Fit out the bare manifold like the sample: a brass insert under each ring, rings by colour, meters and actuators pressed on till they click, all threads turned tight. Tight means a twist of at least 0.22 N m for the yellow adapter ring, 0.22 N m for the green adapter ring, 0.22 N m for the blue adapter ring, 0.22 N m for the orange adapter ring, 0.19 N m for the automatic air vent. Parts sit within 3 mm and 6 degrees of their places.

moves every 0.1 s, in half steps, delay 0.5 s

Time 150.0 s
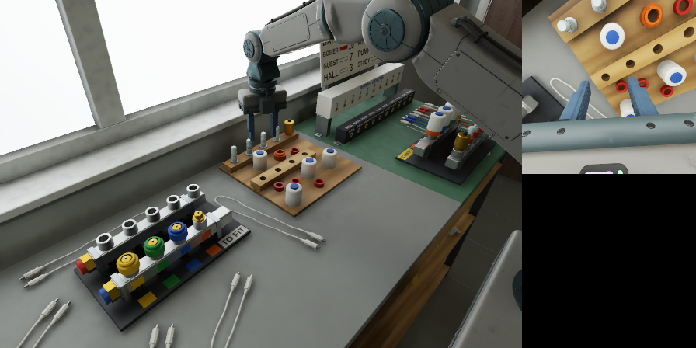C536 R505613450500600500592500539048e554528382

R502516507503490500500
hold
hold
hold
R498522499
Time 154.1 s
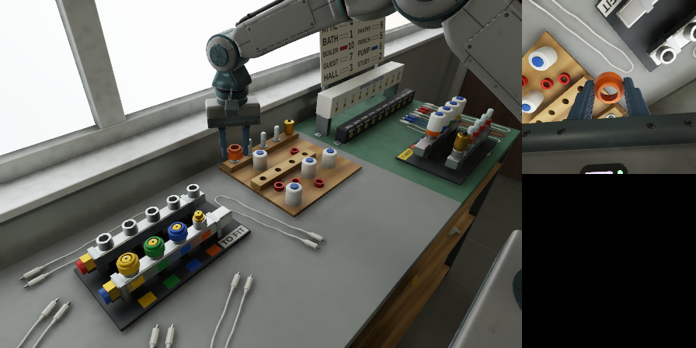C536 R486606415500600500403500477036e559515376

R473544451499454502500
R490534480500474500500
R497516495500490500500
hold
hold
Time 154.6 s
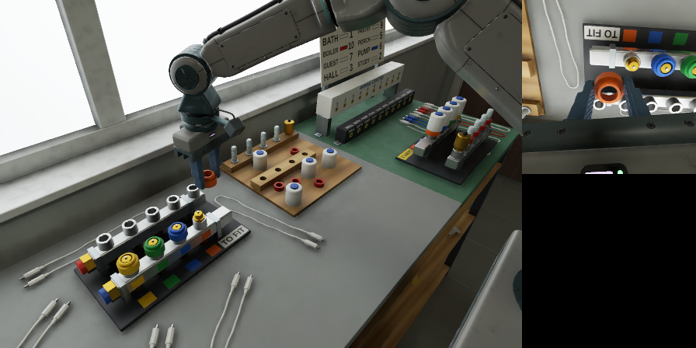C536 R472610388500600500455500411036e551518371

hold
hold
R502516501
R502532501
R500540500
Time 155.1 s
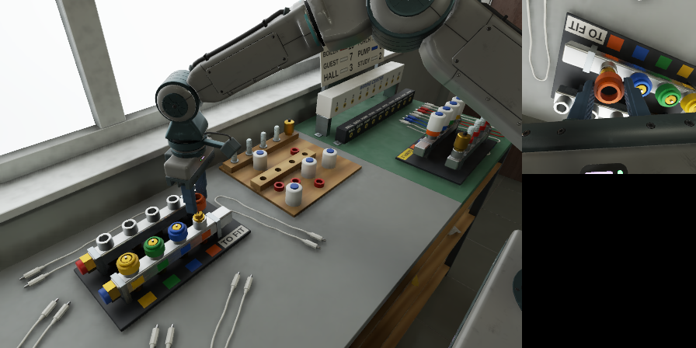C536 R469616384500600500470500405036e549521371

R500534500
R502530501
R499524502
R500514500
hold
hold
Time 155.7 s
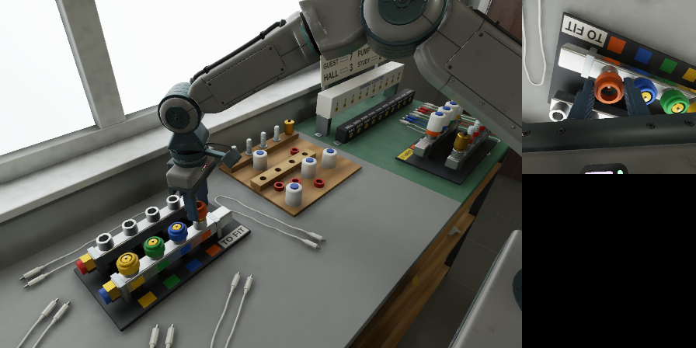C536 R470623384500600500470500405036e547524372

R500506500500544500500
R500506500500590500500
R500506500500610500500
R500506500500612500500
R500506500500612500500
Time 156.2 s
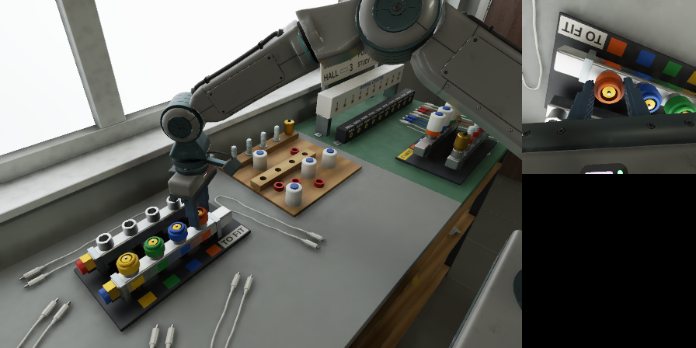C536 R470625384500600500470500405036e547525372

R500506500500614500500
R500506500499614502500
R501506498499612502500
R501506498499612502500
R503506500499614502500e482496465
